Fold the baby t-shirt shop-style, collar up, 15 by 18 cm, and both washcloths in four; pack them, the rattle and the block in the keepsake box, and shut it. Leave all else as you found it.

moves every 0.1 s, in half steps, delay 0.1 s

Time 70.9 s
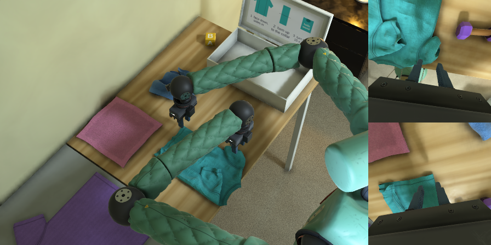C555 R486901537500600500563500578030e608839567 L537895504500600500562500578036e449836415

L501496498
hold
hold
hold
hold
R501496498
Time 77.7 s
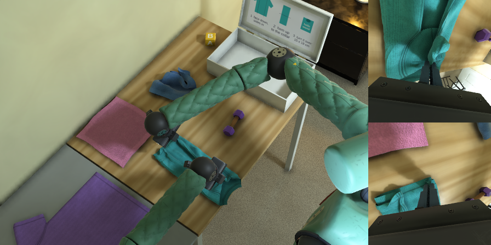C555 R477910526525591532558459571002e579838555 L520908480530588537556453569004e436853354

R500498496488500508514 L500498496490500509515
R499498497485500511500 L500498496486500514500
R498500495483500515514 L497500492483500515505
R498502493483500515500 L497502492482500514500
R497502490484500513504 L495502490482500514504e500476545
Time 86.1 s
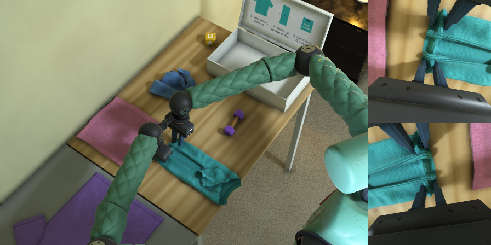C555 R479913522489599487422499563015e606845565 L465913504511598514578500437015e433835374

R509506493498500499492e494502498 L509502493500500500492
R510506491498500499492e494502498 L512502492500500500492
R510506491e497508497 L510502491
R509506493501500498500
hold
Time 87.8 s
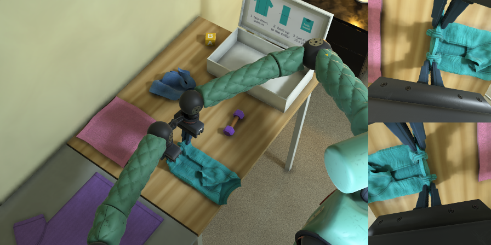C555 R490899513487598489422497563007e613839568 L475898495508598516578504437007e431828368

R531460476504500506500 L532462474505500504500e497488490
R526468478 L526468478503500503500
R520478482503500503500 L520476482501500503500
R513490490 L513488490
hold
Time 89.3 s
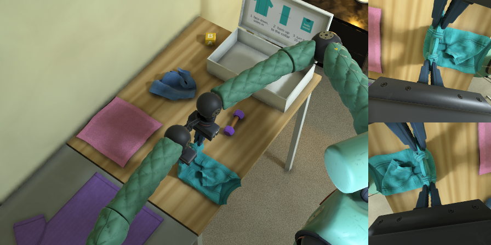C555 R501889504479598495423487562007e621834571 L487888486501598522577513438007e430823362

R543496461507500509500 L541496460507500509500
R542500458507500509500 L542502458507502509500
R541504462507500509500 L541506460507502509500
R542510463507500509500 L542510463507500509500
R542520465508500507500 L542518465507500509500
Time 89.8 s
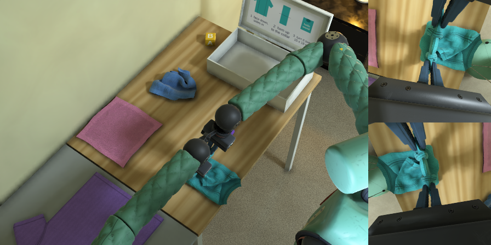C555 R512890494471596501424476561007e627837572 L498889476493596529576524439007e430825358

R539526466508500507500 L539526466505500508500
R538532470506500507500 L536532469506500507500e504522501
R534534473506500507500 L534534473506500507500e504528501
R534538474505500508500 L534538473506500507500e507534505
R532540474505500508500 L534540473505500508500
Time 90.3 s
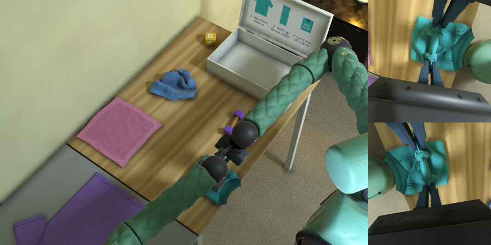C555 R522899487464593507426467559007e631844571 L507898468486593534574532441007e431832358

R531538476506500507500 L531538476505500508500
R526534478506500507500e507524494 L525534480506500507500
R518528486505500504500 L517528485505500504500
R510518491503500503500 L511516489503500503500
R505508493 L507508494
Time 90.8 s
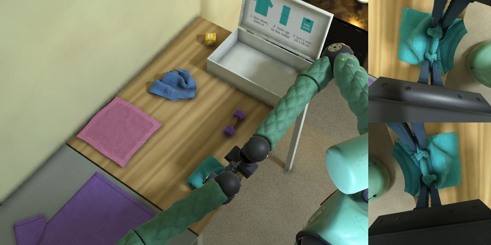C555 R527907482459591511428461558007e633850569 L513907464481591538572539442007e432839359

hold
hold
hold
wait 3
R503498497496500494511 L501500496496500494511
R507500494492500488513 L505500493491500490514
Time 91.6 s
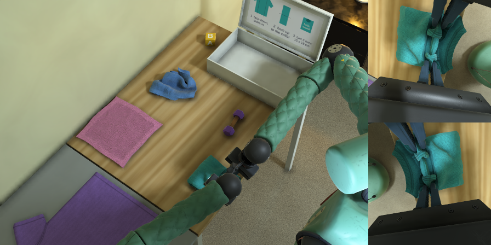C555 R528908482461591510428463558007e633850569 L513907463483591537572537442007e432840358

R507500492489500485500 L507500492489500485500
R507500492487500484505 L509498493488500482504
R509500493487500484500 L509500493488500482500
R509500493487500484505 L509500493485500483505
R510500491486500482500 L510500491485500483500e499492502
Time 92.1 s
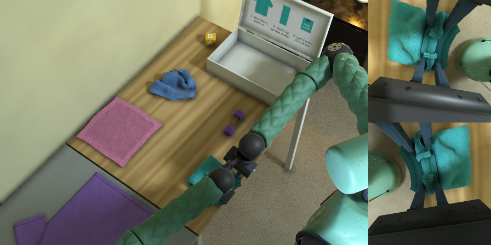C555 R530908480474597499424480561030e632848570 L515908462496597526577519439030e432838357

R510500491486500482500 L512500492487500484500e497490501
R516500487489500485500 L515500489489500485500e500498500
R519500484490500487500 L519500484490500487500
R520500482491500490500 L520498482491500490500
R522500483493500491503 L522498481493500491503
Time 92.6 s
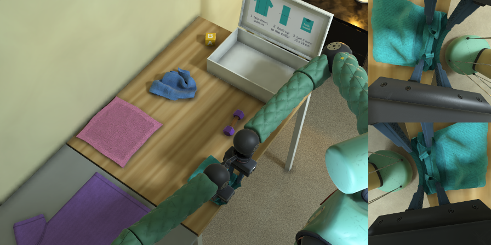C555 R533909477487598488422497563030e632848569 L519909459509598515578503437030e432838357

R522500481 L522500481
R522500481 L522500481
R522498481 L522500483
R522494483 L520496482
R520478488 L516480481
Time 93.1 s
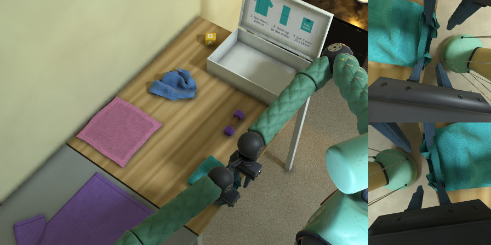C555 R539909473489599487422500563033e633849569 L524909454511598514578500437033e432839357

R519460496 L507460481
R516450504e509468510 L500450483
R513452505 L497452486
R507460503 L495460492
R504476501 L498474495e496480494
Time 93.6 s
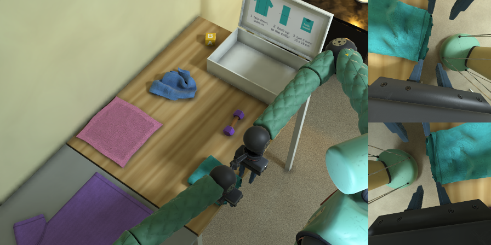C555 R543899473489599487422500563033e635843571 L524898451511598514578500438033e431834354

R502486501
R502494501 L501494498
hold
hold
R491494507 L489496502
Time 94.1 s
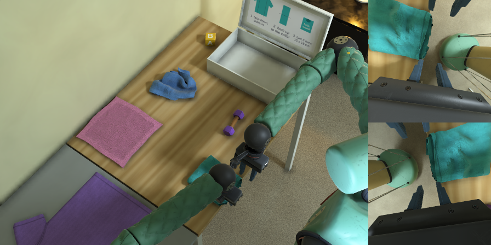C555 R543897474489599487422500563033e636842571 L524897450511598514578500437033e430832354

R479492520503500499500 L471492508497500501500
R461488539505500498500 L447488516497500503500
R444484555506498496500 L424484524494498504500
R434482564507498494500 L409484529493496506500
R429484567507498494500 L406484532493498506500e497468492
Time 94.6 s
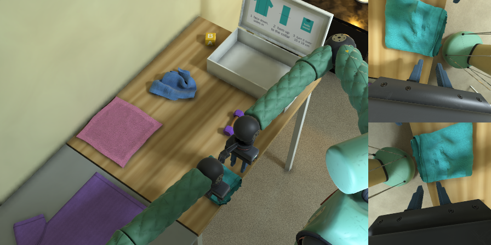C555 R532894485492599490421500562033e631838572 L509894455508599510579500438033e430827350

R426486568508498495500e455478500 L407486535493498506500
R427488566508498495500e453478499 L409488535493498506500
R424490567508498495500 L408490537493498506500
R428494564508498495500 L409492540493498506500
R425494565508498497500 L410494544493496508500
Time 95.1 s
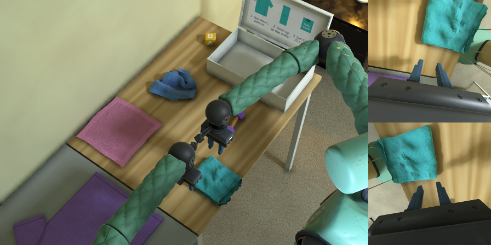C555 R512892503498600497420501560033e620833571 L484892465504600503580499440033e429821350

R425496565508498497500 L412496545493496508500
R423498566505498498500e444492489 L413498548e501494530
R424500563e447494488 L415500548e502500529
R422502562e446500485 L415504548e502504533
R424508558502500501500e443508482 L416508549e503508537
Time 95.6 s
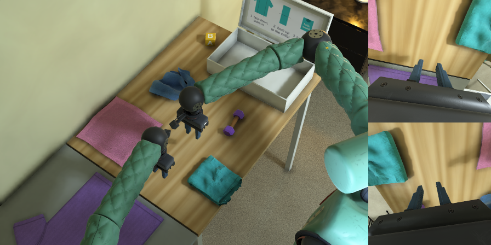C555 R489893522501600500419501559033e608831569 L458893479501600500581499441033e429820357

R420512557e437510480 L415512553e506510545
R419516554e434512476 L417514553e507514548
R419518554e431514473 L419518554e509518553
R419520552e428514470 L421518553e511520556
R421522549e425516466 L426522553e513522565
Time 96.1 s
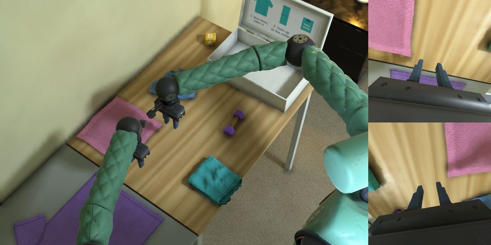C555 R470898535501600500419501559033e593832563 L439897492501600500581499441033e430821367

R425522544e428518463 L431522550e514522563
R447516531e441516469 L451516539
R469510518e457510477 L471510525
R486504508e474512484 L487502510
hold
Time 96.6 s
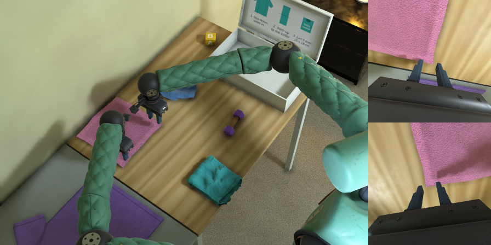C555 R457902543501600500419500559033e582833558 L426902501501600500581499441033e432824376

hold
L504498501
hold
L502498501
hold
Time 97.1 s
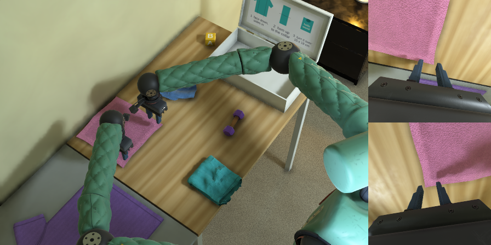C555 R456902543500600500419500559033e582833558 L426902501500600500581500441033e432824376

L504496501
hold
hold
R502498501
hold
R502504501 L500504500
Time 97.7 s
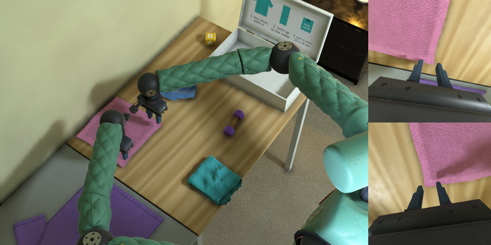C555 R456902543500600500419500559033e582833558 L426902502500600500581500441033e432824376

R500514500 L500516500
R499528502 L499530502
R499540502 L499540502
R500540500 L502540501
R503534499 L503532499
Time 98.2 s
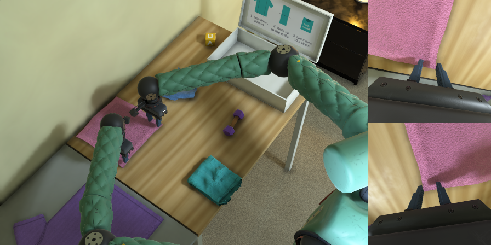C555 R456912543500600500419500559033e581838557 L426911502500600500581500441033e433828377

R503522499 L503520499
R504514500 L501514498
R503506499 L503506499
hold
R502506501500500500493 L503504499500500500493
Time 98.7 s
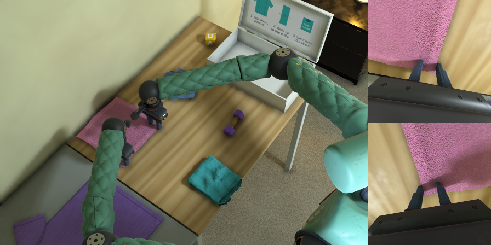C555 R456914543500600501419500559033e581840556 L426914502500600500581500441033e433830378

hold
hold
hold
R503506499500500500494 L501502498500500500494
hold
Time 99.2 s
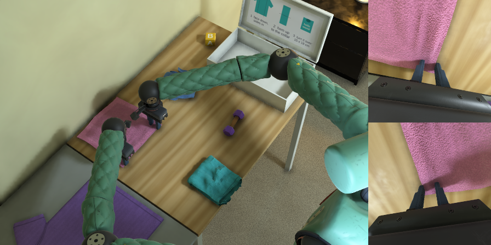C555 R456914544499600501419499559022e581840556 L426914502500600501581501441021e433831378

R504506500498500499493 L503502499498500499494
hold
R504506501501500498500
hold
R504506500500500500492 L501502498500500500492
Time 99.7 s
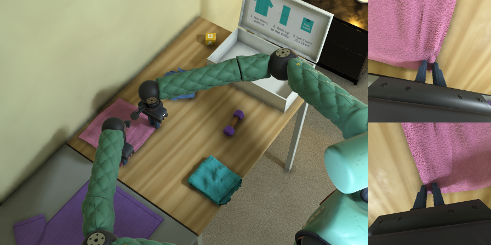C555 R456914543500600500419500559015e581840556 L426914502500600500581500441016e434830378

R504506500500500500492 L501502498500500500492
hold
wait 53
R510498497 L507496494e503502510
R516490493e496496499 L513488490e499496502
R529482481 L526480478e497494490
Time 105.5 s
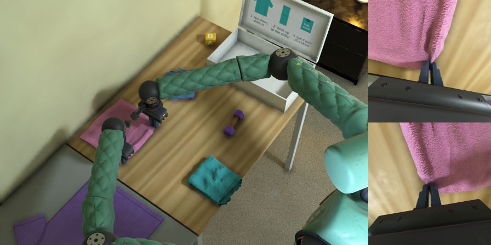C555 R457913543500600500419500559006e582839557 L427913501500600500581500441006e433829377

R541474471 L539474466500500500495
R553478458500500500495 L551478458
R556488455 L552486454
R557496453 L555494453
R554498455 L554498455e497502475
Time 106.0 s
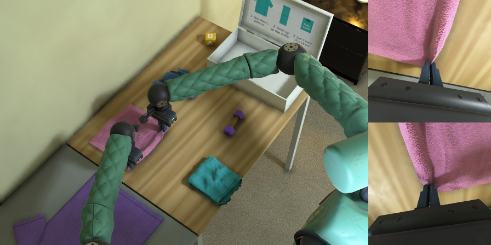C555 R468910534500600500420499559003e592838562 L437909492500600501581500441004e431828366

R554498455 L555500453
R555498453e519502507 L553496452
R554496455 L553496452
R551496458 L550496455
R538498468 L538498468
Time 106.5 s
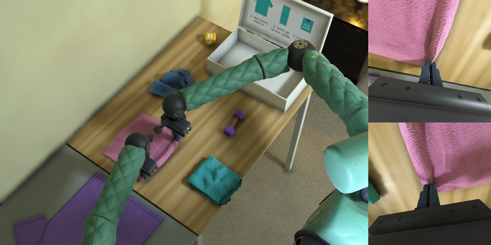C555 R481910522500600500420499559003e600838565 L451909480500600501581500441004e430827357

R525498480 L525500480
R513498490 L513500490
hold
hold
hold
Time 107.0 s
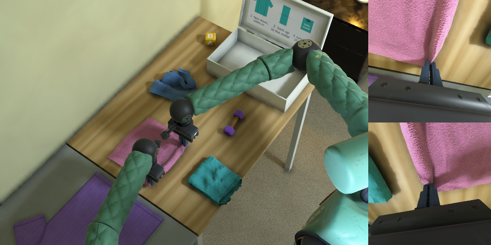C555 R486910518500600500420500559003e602839566 L455909476501600500581500441004e430828355

hold
hold
L503496499
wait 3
R501492503 L497492501
R497486507499500497500 L493484506498502499500
R490476513496502494500 L485474516497504497500e501490526
R484468519496504494500 L478468524494504493500e501484537
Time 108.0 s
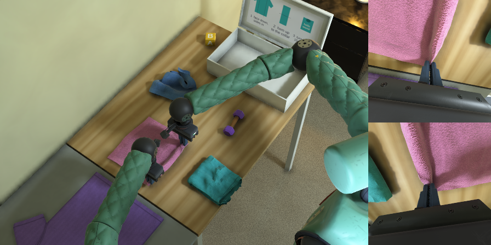C555 R485907519502600499420502560003e601838565 L454907478502600499580498440004e430826356

R477464525494504493500 L472464528494502493500
R475464525493504491500 L470466527492502493500
R473464526493502491500 L468464528493502491500
R470466527494500489500 L466464527491502490500
R468468528492500488500 L466468527491500490500
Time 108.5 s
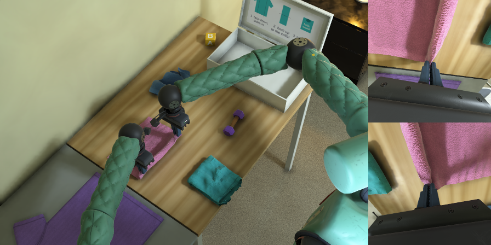C555 R478900526509599493422511561003e594834564 L446899485509599494578489439004e430823364

R463472529492500488500e440488477 L466472527491500490500
R462486530492500488500 L463486529490500487500
R462498532492500488500 L462498530490500487500
R462512532492500488500 L462512530490500487500e517516573
R465520529492500488500 L463520529491500490500
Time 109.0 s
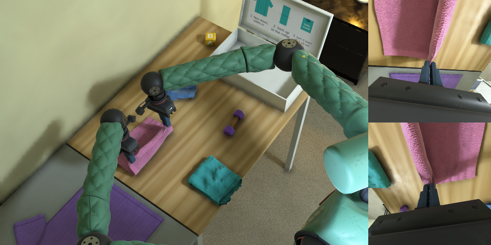C555 R467896534520597485424525560003e581833558 L436896493520597485576475440004e432823377

R465526529492500488500 L464524527491500490500
R468528528493500491500 L466528526491500490500
R468530526493500491500 L468528528493500491500
R470532527493500491500 L470532527492500493500
R474530522495500492500 L472530521494500493500
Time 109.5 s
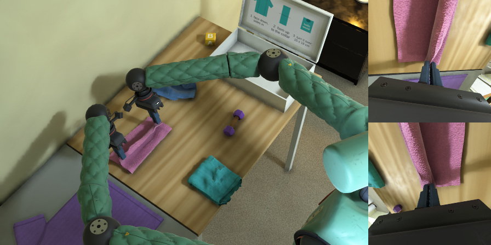C555 R458904541529593477427537557003e567837549 L426904501530593478573463443004e437829391

R480524518498500495500 L479526515495500496500
R487518512500500496500 L486518509497500497500
R495510507499500497500 L493510506496502499500
hold
R502500501
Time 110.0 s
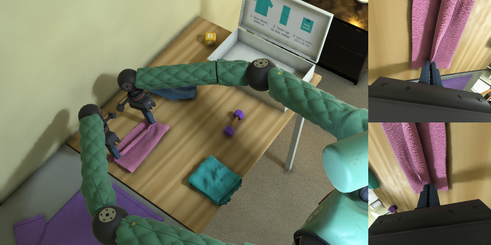C555 R453910545533591474429542556003e561839543 L421910504533591474571458443004e440832399

R503498499
L501498498
hold
R505498498
R508498495502500501500 L502498501501500503500
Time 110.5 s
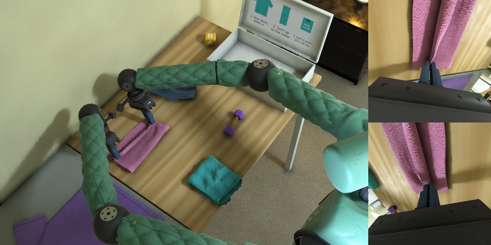C555 R453910545533591474429542556003e561839543 L421910504533591474571458444004e440832399

R511498494503500503500 L502498501503500503500
R514498492503500503500e495502496 L501498498503500503500e510504519
R510500495504500506514 L501498498504500506513
R504500500507500509500 L499500502507500509500
R499502502510500513515 L497502503511500515510
